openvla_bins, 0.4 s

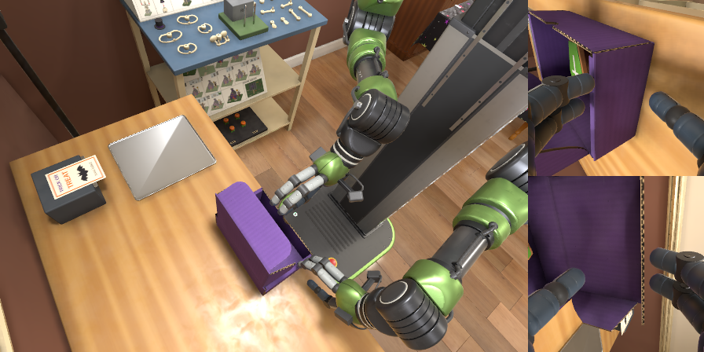R 40 60 555, -77 64 0, -22 -27 -94, 51, tips 0 -34 145, 12 35 146, -12 35 146. L 102 218 633, -61 -22 76, 25 86 45, 48, tips 0 36 146, 12 -25 146, -12 -33 147. Base. Camera 1486, 11 -50 -86

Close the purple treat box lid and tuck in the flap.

110 85 152 135 99 66 111 128 129 128 128 127 128 128 127 128 136 115 68 132 131 118 112 128 128 128 128 118 129 128 128 128 128 128 128
